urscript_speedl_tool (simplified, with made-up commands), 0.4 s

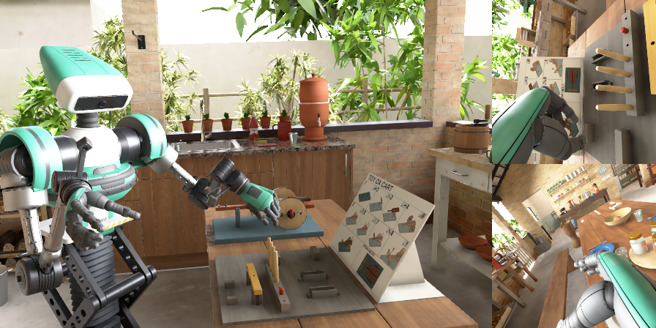R -251 252 769, 89 34 -30, -29 -8 -95, 96, tips 15 -12 123, 21 106 124, 4 106 125, -13 107 122, -28 104 102. L 59 437 1275, 36 85 40, -76 1 65, 10, tips 15 -29 124, 15 -65 125, 6 -43 74, -10 -40 66, -21 -39 59. Base. Camera 603, -1 19 98, 100 4 0

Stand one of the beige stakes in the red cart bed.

right: speedl(in_tool([0.000, 0.000, 0.000, 0.00, 0.00, 0.00]), a=5)
right: rq_move(0)
right: set_thumb([0.000, 0.000, 0.000])
right: set_index([0.000, 0.000, 0.000])
right: set_middle([0.000, 0.000, 0.000])
right: set_ring([0.000, 0.000, 0.000])
right: set_little([0.000, 0.000, 0.000])
left: speedl(in_tool([0.141, -0.157, -0.084, 0.02, -0.07, 0.06]), a=5)
left: rq_move(228)
left: set_thumb([0.000, 0.000, 0.000])
left: set_index([0.000, 0.000, 0.000])
left: set_middle([0.000, 0.000, 0.000])
left: set_ring([0.000, 0.000, 0.000])
left: set_little([0.000, 0.000, 0.000])
set_base([0.000, 0.000, 0.000])
